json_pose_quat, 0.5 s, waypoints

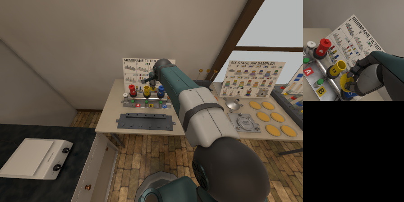R 125 683 237, 0 -1 -100, 11 99 -1, 8, tips 15 36 124, 23 58 125, 6 59 125. Base. Head 71 52. Camera -36 244 693, 20 58 -79, 95 -33 0
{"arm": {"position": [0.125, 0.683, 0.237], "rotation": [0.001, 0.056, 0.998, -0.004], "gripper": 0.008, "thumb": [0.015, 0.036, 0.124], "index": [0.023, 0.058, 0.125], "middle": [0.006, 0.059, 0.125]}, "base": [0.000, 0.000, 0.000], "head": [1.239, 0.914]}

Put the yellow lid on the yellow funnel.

{"arm": {"position": [0.102, 0.759, 0.208], "rotation": [0.002, 0.038, 0.999, 0.000], "gripper": 0.000, "thumb": [0.016, 0.046, 0.121], "index": [0.022, 0.053, 0.123], "middle": [0.006, 0.054, 0.123]}}
